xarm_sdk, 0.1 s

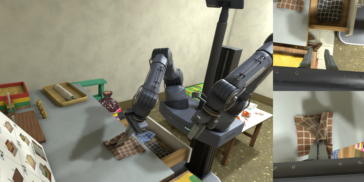R 565 22 870, 7 -37 -93, -2 -93 37, 2. L 387 234 932, 17 -26 -95, -98 0 -17, 30. Base. Camera 997 604 1390, -57 -72 -39, -80 59 7
right.set_servo_cartesian([564.6, 22.1, 869.7, 158.0, -4.0, 0.5])
right.set_gripper_position(17)
left.set_servo_cartesian([386.6, 234.0, 931.5, -169.6, -15.0, -92.6])
left.set_gripper_position(230)
base.move(0.0, 0.0, 0.0)

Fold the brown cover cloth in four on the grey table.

right.set_servo_cartesian([565.2, 20.7, 868.9, 158.0, -4.0, 0.5])
right.set_gripper_position(3)
left.set_servo_cartesian([386.0, 232.4, 930.7, -169.6, -15.0, -92.6])
base.move(0.0, -0.1, 0.0)
